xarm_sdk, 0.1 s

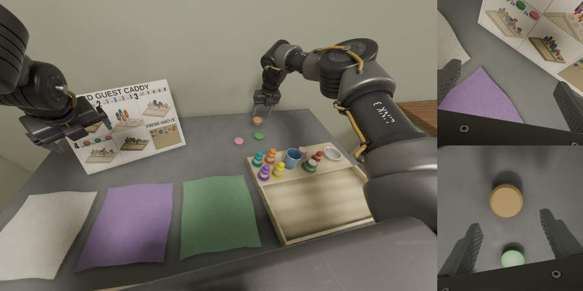R 706 -358 90, 14 -2 -99, -15 -99 0, 68. L 482 285 264, 40 28 -87, 57 -82 0, 110. Base. Head -11 49. Camera 128 -15 554, 65 -13 -75, -20 -98 0
right.set_servo_cartesian([706.1, -357.7, 89.9, -180.0, -8.4, -8.5])
right.set_gripper_position(528)
left.set_servo_cartesian([482.5, 284.9, 263.6, -179.9, -29.1, 34.9])
left.set_gripper_position(850)
base.move(0.0, 0.0, 0.0)
head.move(-11.5, 48.7)

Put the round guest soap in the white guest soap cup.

right.set_servo_cartesian([718.3, -357.1, 85.6, -180.5, -9.2, -10.0])
left.set_servo_cartesian([482.0, 284.9, 263.8, -179.9, -29.1, 34.9])
base.move(0.1, 0.0, 0.0)
